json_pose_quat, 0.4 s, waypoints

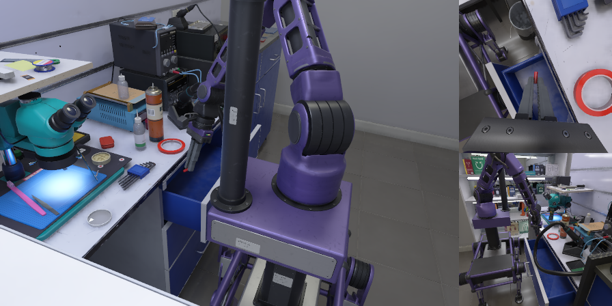R 168 372 746, -28 16 -95, 49 87 0, 7. Camera -591 -22 1333, 80 28 -53, 36 -93 6
{"arm": {"position": [0.168, 0.372, 0.746], "rotation": [0.158, -0.252, -0.954, -0.041], "gripper": 0.007}}

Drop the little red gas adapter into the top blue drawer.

{"arm": {"position": [0.165, 0.369, 0.652], "rotation": [0.166, -0.256, -0.951, -0.044], "gripper": 0.006}}
